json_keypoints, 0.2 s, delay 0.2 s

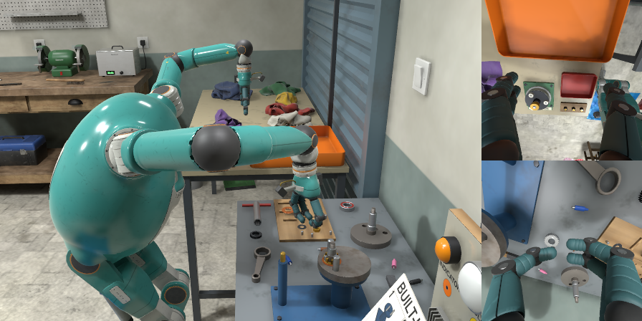R 515 -247 138, 11 -1 -99, -41 91 -6, 13, tips 0 -16 129, 12 14 131, -12 14 131. L 362 499 252, 1 0 -100, 0 -100 0, 126, tips 0 75 145, 12 -74 147, -12 -74 147. Base. Camera 344 -1220 726, 0 92 -38, 100 -1 -2
{"right": {"points": [502.5, -245.6, 257.2, 521.8, -262.3, 138.9, 508.5, -232.4, 137.0], "thumb": [0.0, -15.6, 129.3], "index": [11.5, 14.4, 130.7], "middle": [-11.5, 14.2, 130.8]}, "left": {"points": [361.0, 499.4, 372.3, 362.2, 425.9, 252.6, 361.9, 572.0, 252.1], "thumb": [0.0, 75.1, 145.4], "index": [11.5, -74.1, 146.5], "middle": [-11.5, -74.1, 146.5]}, "base": [0.0, 0.0, 0.000]}

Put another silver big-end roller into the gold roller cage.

{"right": {"points": [512.7, -154.2, 215.6, 525.8, -167.0, 95.9, 507.6, -139.8, 95.4], "thumb": [0.0, -15.9, 129.3], "index": [11.5, 14.7, 130.9], "middle": [-11.5, 14.2, 130.0]}, "left": {"points": [361.1, 499.4, 372.2, 362.3, 425.8, 252.6, 362.0, 571.9, 251.9]}, "base": [0.2, -0.2, 0.000]}
